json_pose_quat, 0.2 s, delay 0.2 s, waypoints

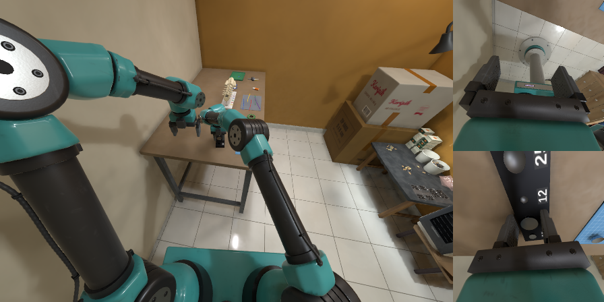R 766 90 27, 0 -1 -100, 5 -100 1, 42. L 550 206 257, 0 0 -100, 0 -100 0, 94. Camera 49 4 699, 67 3 -74, 5 -100 0
{"right": {"position": [0.766, 0.090, 0.027], "rotation": [0.003, 1.000, 0.027, 0.000], "gripper": 0.042}, "left": {"position": [0.550, 0.206, 0.257], "rotation": [0.000, 1.000, 0.000, 0.000], "gripper": 0.094}}

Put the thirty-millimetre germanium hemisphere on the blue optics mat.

{"right": {"rotation": [0.003, 1.000, 0.027, -0.004]}}
